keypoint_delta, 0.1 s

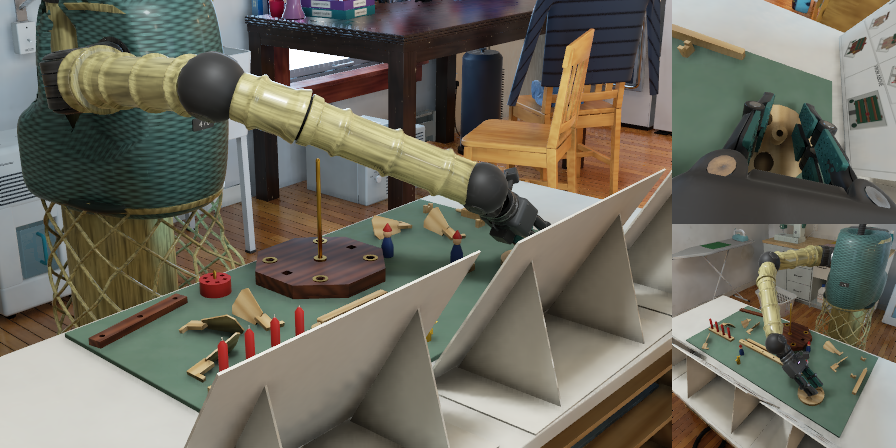R 359 641 1681, 52 62 59, 75 0 -67, 35. Base. Camera 702, -1 34 94, 100 2 0

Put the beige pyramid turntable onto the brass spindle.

R500507500500500499500500499 B500500500
